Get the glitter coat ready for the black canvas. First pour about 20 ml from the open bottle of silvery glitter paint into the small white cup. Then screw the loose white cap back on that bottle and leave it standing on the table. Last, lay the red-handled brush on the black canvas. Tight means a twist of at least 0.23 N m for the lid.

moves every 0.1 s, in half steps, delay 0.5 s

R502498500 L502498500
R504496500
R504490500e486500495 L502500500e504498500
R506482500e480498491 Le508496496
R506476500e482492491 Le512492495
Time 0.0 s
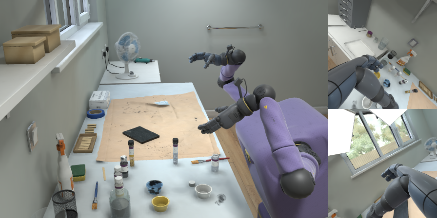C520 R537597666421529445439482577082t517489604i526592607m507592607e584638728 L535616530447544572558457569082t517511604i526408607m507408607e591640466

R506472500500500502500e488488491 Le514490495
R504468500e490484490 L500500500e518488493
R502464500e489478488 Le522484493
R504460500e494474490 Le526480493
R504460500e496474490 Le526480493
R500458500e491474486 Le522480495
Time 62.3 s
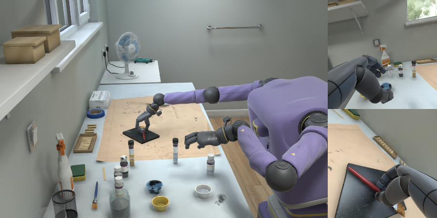C520 R464699694500600500400500492007t517526606i526549607m507549607e561648693 L524658562453576545588532536044t517490606i526430607m507430607e583642478

R542434492e530478555
R546442490
R540456492
R530468495
R516482495
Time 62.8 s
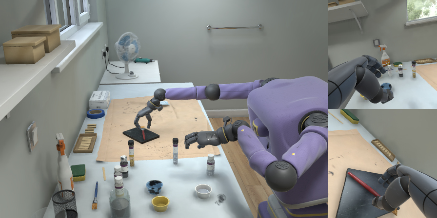C520 R466690693500600501400500492037t517513606i526566607m507566607e563645699 L524658562453576545588532536044t517490606i526430607m507430607e583642478

hold
hold
hold
hold
hold
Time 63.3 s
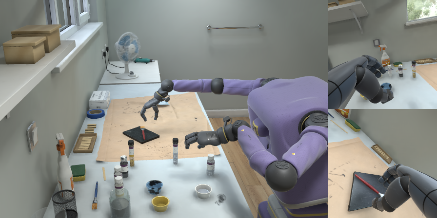C520 R475678691500600501400500492039t516512606i526568607m507568607e571641712 L524658562453576545588532536044t517490606i526430607m507430607e583642478

R500498500
hold
hold
hold
hold
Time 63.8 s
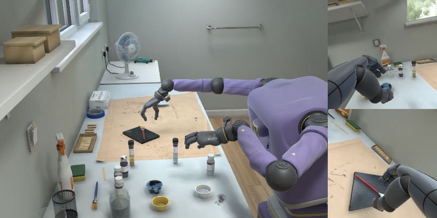C520 R475678691500600500400500492039t516512606i526568607m507568607e571640712 L524658562453576545588532536044t517490606i526430607m507430607e583642478

hold
hold
hold
hold
hold
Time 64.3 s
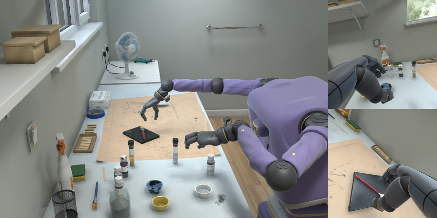C520 R475679691500600500400500492039t516512606i526568607m507568607e571640711 L524658562453576545588532536044t517490606i526430607m507430607e583642478

hold
hold
hold
hold
hold
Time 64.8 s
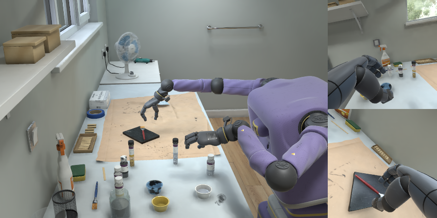C520 R475679691500600500400500492039t516512606i526568607m507568607e571640711 L524658562453576545588532536044t517490606i526430607m507430607e583642478

hold
hold
hold
hold
hold
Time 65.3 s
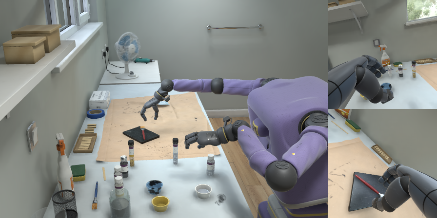C520 R475679691500600500400500492039t516512606i526568607m507568607e571640711 L524658562453576545588532536044t517490606i526430607m507430607e583642478

done
